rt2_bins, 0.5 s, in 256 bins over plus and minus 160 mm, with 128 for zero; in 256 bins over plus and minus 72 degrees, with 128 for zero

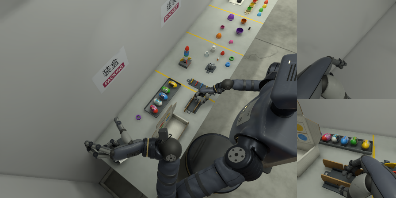R 356 -152 861, 1 57 -82, 100 -1 0, 23, tips 15 28 124, 24 66 125, 6 66 125, -10 40 66, -21 39 60. L 509 433 1486, 99 -11 -2, -11 -97 -22, 96, tips 15 12 123, 23 -106 124, 6 -106 125, -10 -40 66, -22 -39 60. Camera 255 461 2030, 32 -33 -89, -82 -56 -9

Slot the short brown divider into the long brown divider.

0 129 128 117 128 128 128 197 128 130 128 128 126 129 128 127 128 128 128 128 128 128 128 128 128 128 128 128 128 0 128 128 128 128 128 128 128 128 128 128 128 128 128 128 128
